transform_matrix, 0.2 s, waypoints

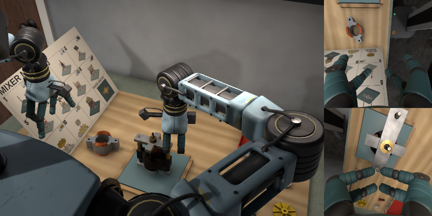R 458 -142 145, -1 0 -100, 96 27 -1, 9, tips 19 -13 109, 19 12 109, -19 9 107, -19 -9 107. L 393 194 211, 0 -1 -100, -100 6 0, 112, tips 19 64 132, 19 -71 129, -19 -24 131, -19 24 131. Base. Camera -116 -324 780, 72 27 -64, 34 -94 -1
right matrix: -0.274 0.962 -0.007 0.458 0.962 0.274 0.001 -0.142 0.003 -0.006 -1.000 0.145; gripper: 0.009; thumb: 0.019 -0.013 0.109; index: 0.019 0.012 0.109; middle: -0.019 0.009 0.107; ring: -0.019 -0.009 0.107
left matrix: -0.057 -0.998 -0.003 0.393 -0.998 0.057 -0.010 0.194 0.010 0.003 -1.000 0.211; gripper: 0.112; thumb: 0.019 0.064 0.132; index: 0.019 -0.071 0.129; middle: -0.019 -0.024 0.131; ring: -0.019 0.024 0.131
base: 0.000 0.000 0.000

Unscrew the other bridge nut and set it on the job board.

right matrix: 0.707 0.707 -0.002 0.440 0.707 -0.707 0.001 -0.138 -0.001 -0.002 -1.000 0.146; gripper: 0.011; thumb: 0.019 -0.012 0.109; middle: -0.019 0.012 0.108; ring: -0.019 -0.012 0.108
left matrix: -0.057 -0.998 -0.003 0.392 -0.998 0.057 -0.009 0.194 0.009 0.002 -1.000 0.211; thumb: 0.019 0.064 0.131; middle: -0.019 -0.024 0.132
base: 0.000 -0.001 0.000
